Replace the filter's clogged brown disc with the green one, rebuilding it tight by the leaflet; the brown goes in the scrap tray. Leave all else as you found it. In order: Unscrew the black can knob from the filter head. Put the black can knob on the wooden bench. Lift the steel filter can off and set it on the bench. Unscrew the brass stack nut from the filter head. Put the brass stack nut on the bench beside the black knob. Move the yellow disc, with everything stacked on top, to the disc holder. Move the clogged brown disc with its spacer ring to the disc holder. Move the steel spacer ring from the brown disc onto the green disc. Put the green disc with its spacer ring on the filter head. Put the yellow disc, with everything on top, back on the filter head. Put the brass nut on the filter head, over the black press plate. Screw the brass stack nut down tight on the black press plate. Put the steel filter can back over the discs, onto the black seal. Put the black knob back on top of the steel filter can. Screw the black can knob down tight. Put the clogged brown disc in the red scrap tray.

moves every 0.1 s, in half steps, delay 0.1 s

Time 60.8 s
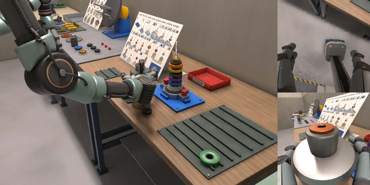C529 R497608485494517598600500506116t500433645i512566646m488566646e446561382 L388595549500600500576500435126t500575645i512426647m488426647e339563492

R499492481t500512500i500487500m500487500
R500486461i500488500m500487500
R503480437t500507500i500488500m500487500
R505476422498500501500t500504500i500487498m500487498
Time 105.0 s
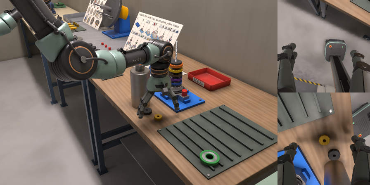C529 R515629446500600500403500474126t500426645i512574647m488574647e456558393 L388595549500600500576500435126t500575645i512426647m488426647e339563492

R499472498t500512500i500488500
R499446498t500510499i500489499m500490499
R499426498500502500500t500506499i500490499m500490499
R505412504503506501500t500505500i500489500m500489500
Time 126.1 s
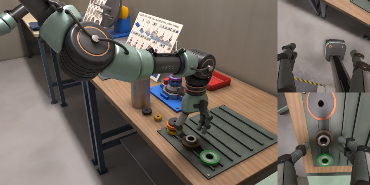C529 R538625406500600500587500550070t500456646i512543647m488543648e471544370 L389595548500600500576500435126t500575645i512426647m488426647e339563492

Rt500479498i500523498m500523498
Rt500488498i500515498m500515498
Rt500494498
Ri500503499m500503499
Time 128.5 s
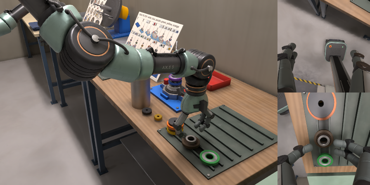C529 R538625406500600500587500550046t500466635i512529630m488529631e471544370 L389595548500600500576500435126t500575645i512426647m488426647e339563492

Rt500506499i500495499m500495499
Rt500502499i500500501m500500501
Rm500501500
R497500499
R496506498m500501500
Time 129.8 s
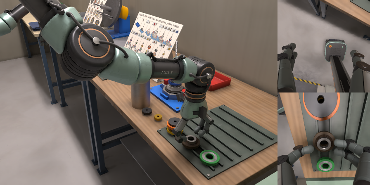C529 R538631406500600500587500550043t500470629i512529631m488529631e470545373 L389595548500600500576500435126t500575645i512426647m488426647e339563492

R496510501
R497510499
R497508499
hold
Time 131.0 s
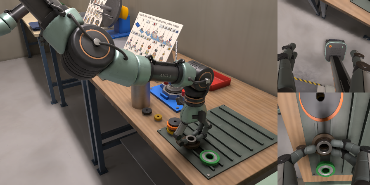C529 R538634406500600500587500550029t500476629i512522630m488522630e470546376 L388595549500600500576500435126t500575645i512426647m488426647e339563492

Rt500501499i500497499m500498499
Rt500509495i500490496m500492496
Rt500515492i500485494m500487494
R497496499t500511495i500490497m500491496
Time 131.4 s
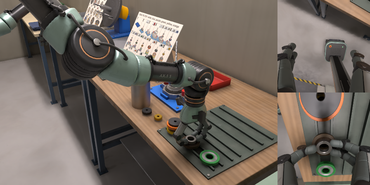C529 R538634406500600500587500550026t500477628i512521629m488520630e470546376 L388595548500600500576500435126t500575645i512426647m488426647e339563492

R497488499t500509497i500492498m500492498
R501478497m500492497
R507472488t500508497
R513472477t500507497
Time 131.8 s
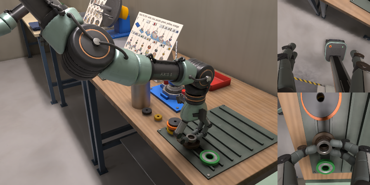C529 R538632406500600500587500550026t500478629i512521631m488520631e470546374 L389595549500600500576500435126t500575645i512426647m488426647e339563492

R523480460t500506497i500493497m500493497
R531492442m500494497
R536498439i500494497
R534498443t500505498
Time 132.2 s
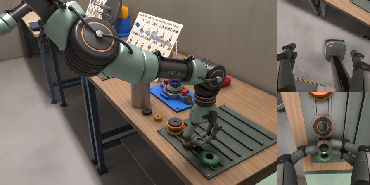C529 R544629396500600500587500550026t500478629i512521630m488520631e473542371 L388595548500600500576500435126t500575645i512426647m488426647e339563492

R524498457
R512498472
hold
hold
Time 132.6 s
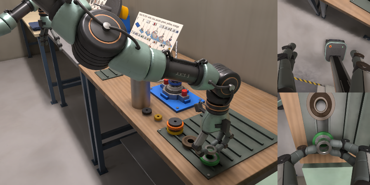C529 R549629388499600500587500550026t500477629i512520630m488520630e477539373 L389595548500600500576500435126t500575645i512426647m488426647e339563492

R497496499
hold
R497498499
R496506501
R494514502
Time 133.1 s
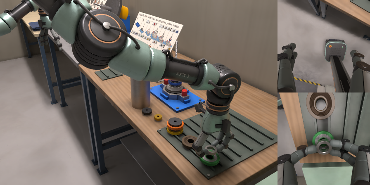C529 R549629388500600500587500550026t500477629i512520630m488520630e477539373 L389595548500600500576500435126t500575645i512426647m488426647e339563492

R496516501
R496514498
R497506499
hold
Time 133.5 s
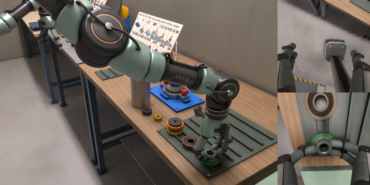C529 R549633388500600500587500550026t500477629i512520630m488520630e478539377 L389595549500600500576500435126t500575645i512426647m488426647e339563492

hold
hold
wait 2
R494496499
hold
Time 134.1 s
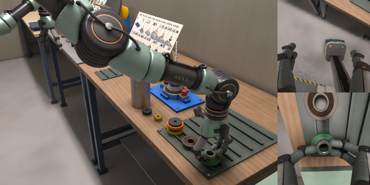C529 R548633388500600500587500550026t500477629i512520630m488520630e478539377 L389595548500600500576500435126t500575645i512426647m488426647e339563492

hold
hold
R498496501t500504499i500495498m500495498
Rt500501499i500498499m500498499
R497496499500498500500t500499500i500501500m500501500
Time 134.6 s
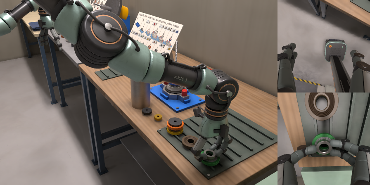C529 R548633388500600500587500550026t500477629i512520630m488520630e478539376 L389595548500600500576500435126t500575645i512426647m488426647e339563492

Rt500498500i500502500m500502500
R497486499500500500500t500497500i500504500m500504500
R496476501499502498500t500496500i500505500m500505500
R496470501494502495500t500490502i500512503m500513503
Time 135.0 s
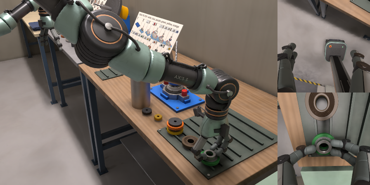C529 R548632388500600500586500550030t500475629i512522630m488522631e477539376 L389595549500600500576500435126t500575645i512426647m488426647e339563492

R494470499486500490500t500488509i500513510m500513510
R494474502478500486500t500487512
R493478505473500482500i500507507m500508507
R493482505474500484500i500505504m500505504
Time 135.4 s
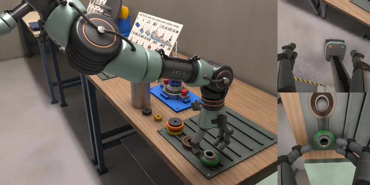C529 R548627388506599490587499550057t500462637i512536639m488536639e474540369 L388595548500600500576500435126t500575645i512426647m488426647e339563492

R494486502479500488500t500498501i500503502
R496490501490500492500t500499500
Rt500500499
R499498498499500498500t500501500
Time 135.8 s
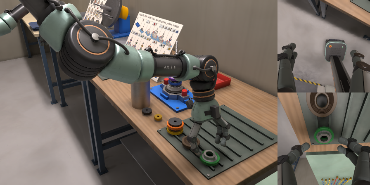C529 R548624389515596476587499550066t500457642i512541642m488541643e471543368 L388595549500600500576500435126t500575645i512426647m488426647e339563492

hold
hold
hold
Rt500495502i500505502m500505502
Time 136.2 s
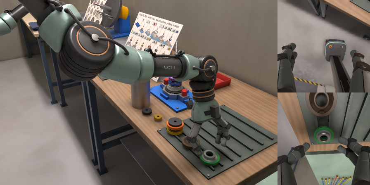C529 R548624389516596476587498550066t500458642i512541642m488541643e471543369 L389595548500600500576500435126t500575645i512426647m488426647e339563492

Rt500484505i500512505m500515505
Rt500476505i500521505m500526504
Rt500476502i500527502m500525502
Rm500514500
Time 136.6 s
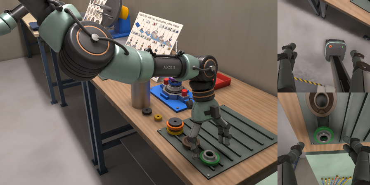C529 R548624389516596476587498550104t500439647i512558647m488561648e471543369 L389595548500600500576500435126t500575645i512426647m488426647e339563492

Rt500492499i500511499m500509499
Rt500495499
Ri500501500
Rt500504500i500495500m500495500
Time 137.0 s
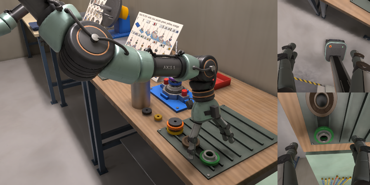C529 R548624389516596476587498550126t500426646i512574647m488574647e471543369 L389595548500600500576500435126t500575645i512426647m488426647e339563492

Rt500512500i500488500m500488500
Ri500488500m500488500
Rt500509499i500489499m500489499
Rt500507500i500489500m500489500
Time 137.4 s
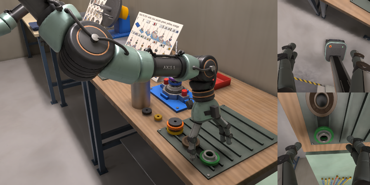C529 R548624389516596476587498550108t500437646i512562647m488562647e471543369 L389595548500600500576500435126t500575645i512426647m488426647e339563492

Rt500506500i500488500m500489500
Rt500506500i500488500m500488500
Rt500506500i500488500m500488500
Rt500507500i500495500m500495500
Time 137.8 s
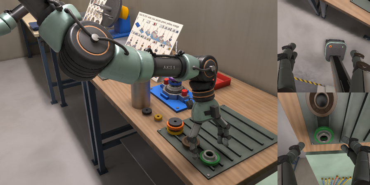C529 R548624389516596476587498550086t500445646i512548647m488548647e471543369 L389595548500600500576500435126t500575645i512426647m488426647e339563492

Rt500508500i500495500m500495500
Rt500509500m500496500
Rt500498500i500499500m500499500
Rt500506499i500492499m500492499
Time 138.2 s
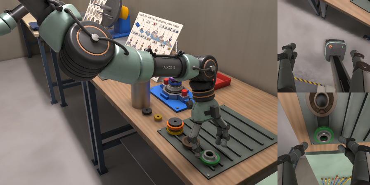C529 R548624389516596476587498550071t500454646i512542647m488542647e471543369 L389595548500600500576500435126t500575645i512426647m488426647e339563492

Rt500501499i500499500m500499500
Rt500504499
Rt500503500
R497498499
R497506499
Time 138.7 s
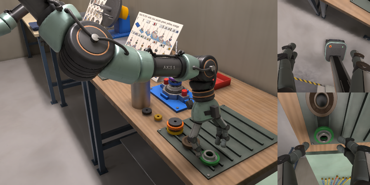C529 R548624389516596476587498550067t500456645i512540647m488540647e471543369 L389595548500600500576500435126t500575645i512426647m488426647e339563492

R497518499
R497526499
R497528499500500500500
R497528499
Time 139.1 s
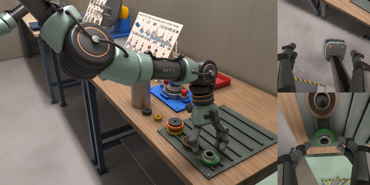C529 R548628388516596476587498550066t500458645i512540647m488541647e471544371 L389595548500600500576500435126t500575645i512426647m488426647e339563492

R497522499
R497510499
hold
hold
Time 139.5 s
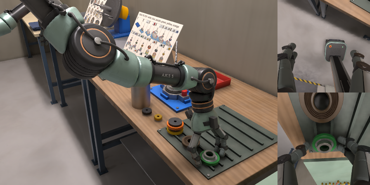C529 R548633388515596476587499550066t500458645i512540646m488541647e471545375 L389595549500600500576500435126t500575645i512426647m488426647e339563492

Rt500504500i500496500m500496500
Rt500512500i500488500m500488500
Rt500512500m500488500
Rt500511500i500488500m500489500
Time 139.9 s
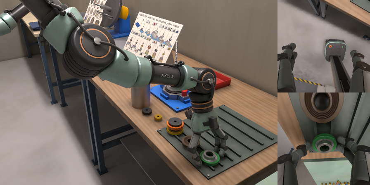C529 R548633388516596476587498550058t500462645i512538647m488537647e471546375 L388595548500600500576500435126t500575645i512426647m488426647e339563492

Rt500505499i500498500m500496499
Rt500514496i500491498m500490497
Rt500523493i500484496m500483495
Rt500523493i500483496m500482496
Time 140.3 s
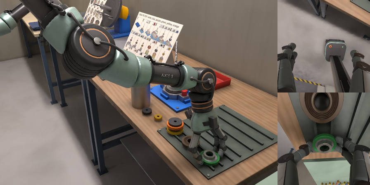C529 R548633389516596476587498550050t500467645i512534647m488534647e471546375 L388595548500600500576500435126t500575645i512426647m488426647e339563492

Rt500525492i500480495m500479495
R497490499
R497478499
R499458498
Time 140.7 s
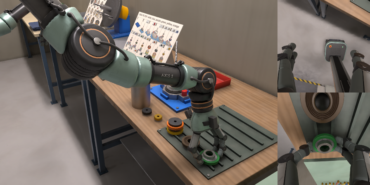C529 R548632388515596476587499550049t500467645i512534646m488533646e470546374 L389595549500600500576500435126t500575645i512426647m488426647e339563492

R498440501
R498420504500498500500
R497410509501494502500
R494410523501486504500
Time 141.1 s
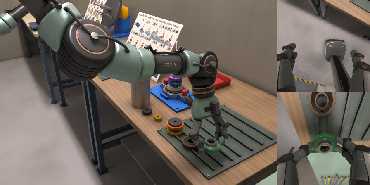C529 R548619389516596476586499551049t500467645i512534646m488533646e471542367 L389595548500600500576500435126t500575645i512426647m488426647e339563492

R493418539501476509500
R492426559502462511500
R489434576503452512500
R487442587505446514500
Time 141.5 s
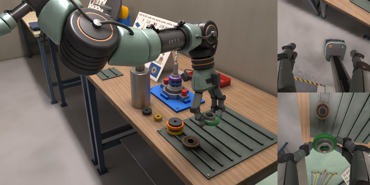C529 R547603399515597481573502569049t500467645i512534646m488533646e474536362 L389595548500600500576500435126t500575645i512426647m488426647e339563492

R486444592505442514500
R487444594503440512500
R485442595504440509500
R485442598506438508500
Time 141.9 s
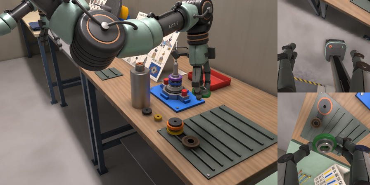C529 R544591419512599489537505593049t500467645i512534646m488533646e477539371 L389595549500600500576500435126t500575645i512426647m488426647e339563492

R485442595506438508500
R484444593506438505500
R484444593508438504500
R486448592507436503500
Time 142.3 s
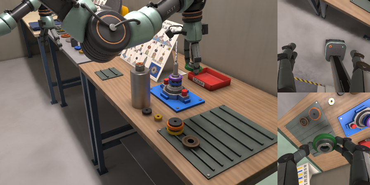C529 R542580439510600499492502600049t500467645i512534646m488533646e478541386 L389595549500600500576500435126t500575645i512426647m488426647e339563492

R487454591508436502500
R487462587507436500500
R487470584509436499500
R486476582509436496500
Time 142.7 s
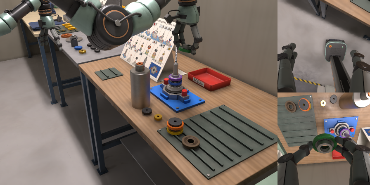C529 R540571459507599508447497585049t500467645i512534646m488533646e479540402 L389595549500600500576500435126t500575645i512426647m488426647e339563492

R487484577510438493500
R488488574510438493500
R488490571512436492500
R489492566510442490500
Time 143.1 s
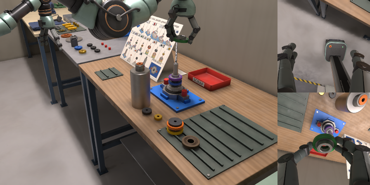C529 R537568476504598518415494552049t500467645i512534646m488533646e478538415 L388595549500600500576500435126t500575645i512426647m488426647e339563492

R489494558510448490500
R492496544507460493500
R494498533505472494500
R495504518504484495500
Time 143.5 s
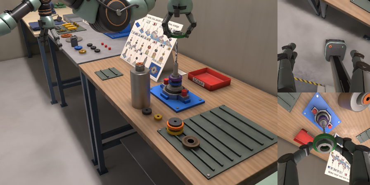C529 R536568488503597525402498520049t500467645i512534646m488533646e477535422 L388595549500600500576500435126t500575645i512426647m488426647e339563492

R496508508503492498500
R497506499
hold
hold
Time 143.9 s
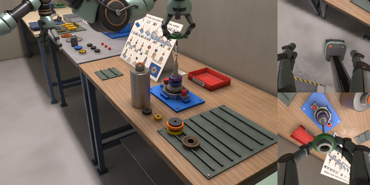C529 R536570490502596527401499514049t500467645i512534646m488533646e477535424 L388595549500600500576500435126t500575645i512426647m488426647e339563492

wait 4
R498498497
hold
hold
hold
R499506498
R499516498
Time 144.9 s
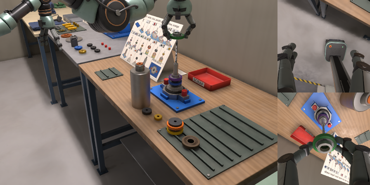C529 R536570490503596527401499514049t500467645i512534646m488533646e477535423 L388595549500600500576500435126t500575645i512426647m488426647e339563492

R499534498
R499550498
R496564498
R496570498
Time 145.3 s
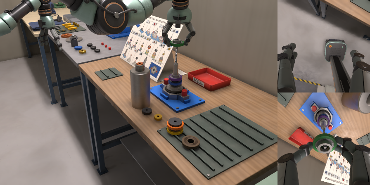C529 R536579490502596527401498514049t500467645i512534646m488533646e476537423 L388595549500600500576500435126t500575645i512426647m488426647e339563492

R497568499
R497562499
R496548498
R498534497
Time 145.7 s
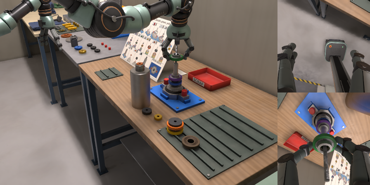C529 R536593490502596527401498514049t500467645i512534646m488533646e473539423 L388595549500600500576500435126t500575645i512426647m488426647e339563492

R499526498
R499524498
R496524498
R496526498
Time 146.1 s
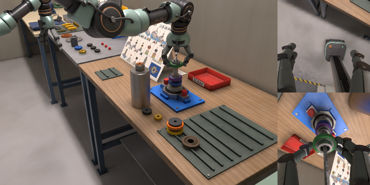C529 R536600490502596527401498514049t500467645i512534646m488533646e473539423 L388595549500600500576500435126t500575645i512426647m488426647e339563492

R499534498
R499536498
R496530498
R496518498
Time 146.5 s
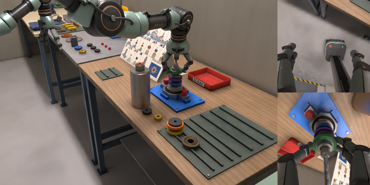C529 R536607490502596527401498514049t500467645i512534646m488533646e473539425 L388595549500600500576500435126t500575645i512426647m488426647e339563492

R497508499
hold
hold
hold
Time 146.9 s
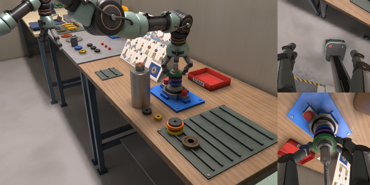C529 R536609490503596527401499514049t500467645i512534646m488533646e473538425 L388595549500600500576500435126t500575645i512426647m488426647e339563492

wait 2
R498498497500498500500t500512497i500490498m500489498
Rt500501500i500499500m500499500
Rt500499500i500501500m500501500
R498498497t500498500i500503500m500503500
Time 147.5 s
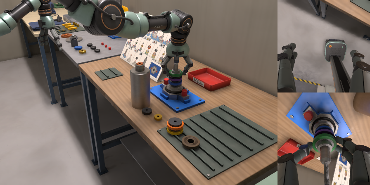C529 R536609490502596527401498513052t500466645i512534647m488534647e473538425 L388595549500600500576500435126t500575645i512426647m488426647e339563492

R495496486t500497500i500504500m500504500
R494496470t500493500i500507500m500507500
R492496445500502500500i500504500m500505500
R490492425
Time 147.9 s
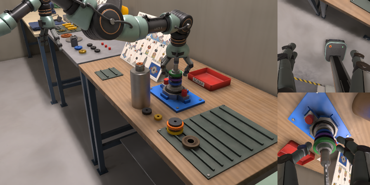C529 R536609486502596527401499514062t500461645i512540647m488540647e472541422 L388595549500600500576500435126t500575645i512426647m488426647e339563492

R486492415499508503500
R485492418498516504500
R488494426493538507500
R490494439489560512500
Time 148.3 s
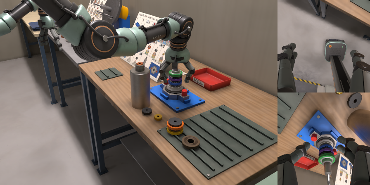C529 R533608469503597525403497523066t500458645i512540647m488541647e469549405 L388595548500600500576500435126t500575645i512426647m488426647e339563492

R491494448487576513500
R491494451488582511500
R491494448487586509500
R491494448487584506500
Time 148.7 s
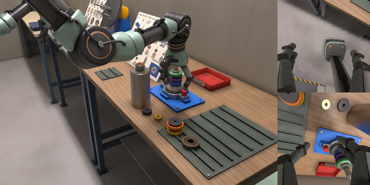C529 R532607457506599514430494571066t500458645i512540647m488541647e468551397 L388595549500600500576500435126t500575645i512426647m488426647e339563492

R491494448488584503500
R491494448490586500500
R491494448492586498500
R492494450492584496500
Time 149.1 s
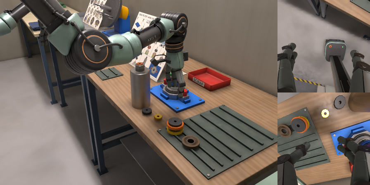C529 R530606446509600502485500599066t500458645i512540647m488541647e466552391 L388595548500600500576500435126t500575645i512426647m488426647e339563492

R491494448491586494500
R489494449492586491500
R491494451493584486500
R491500448493584483500
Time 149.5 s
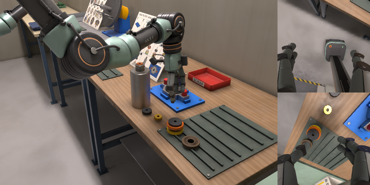C529 R529605435512599489546504589066t500458645i512540647m488541647e465552386 L388595549500600500576500435126t500575645i512426647m488426647e339563492

R491516455494574485500
R492536464495558486500
R493558476495540489500
R495570486497524492500
